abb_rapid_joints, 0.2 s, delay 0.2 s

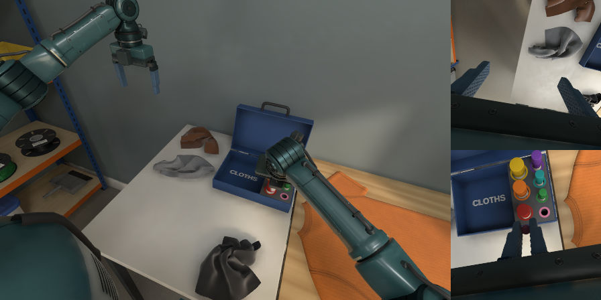R joints 72 54 -67 111 58 -81 52, 540 -240 146, 53 1 -85, 3 -100 0, 13. L joints 103 21 -71 45 82 -115 24, 595 229 309, 0 0 -100, 0 -100 0, 110. Torso joints 364. Base. Camera 78 -235 605, 73 24 -64, 35 -93 5
T_ROB_R: MoveAbsJ [72.2,54.1,-67.3,110.7,57.9,-81.2,51.6], vmax, fine, tool0;
T_ROB_R: g_MoveTo 12.9;
T_ROB_L: MoveAbsJ [103.2,20.9,-71.4,44.5,81.9,-115.1,23.9], vmax, fine, tool0;
T_ROB_L: g_MoveTo 110.0;
Set_torso [363.8];
Set_base [0.0,0.0,0.0];

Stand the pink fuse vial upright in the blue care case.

T_ROB_R: MoveAbsJ [70.7,54.3,-66.9,101.4,57.6,-76.7,45.6], vmax, fine, tool0;
T_ROB_R: g_MoveTo 9.6;
T_ROB_L: MoveAbsJ [103.2,20.9,-71.4,44.6,81.9,-115.1,24.0], vmax, fine, tool0;
Set_base [-0.1,0.2,0.0];
